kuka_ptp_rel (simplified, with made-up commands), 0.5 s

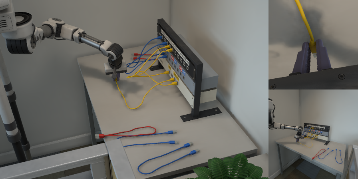R joints -66 75 106 114 -55 -96 -134, 669 119 39, 6 34 -94, -99 14 -1, 12. Torso joints 681. Base. Camera 298 -1448 1111, 23 78 -58, 95 -31 -4

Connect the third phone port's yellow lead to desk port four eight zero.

PTP_REL {A1 5.45, A2 4.04, A3 0.67, A4 17.71, A5 -3.60, A6 -5.46, A7 -8.80}
GRIP(0.5)
SET_torso({t1 -1.2})
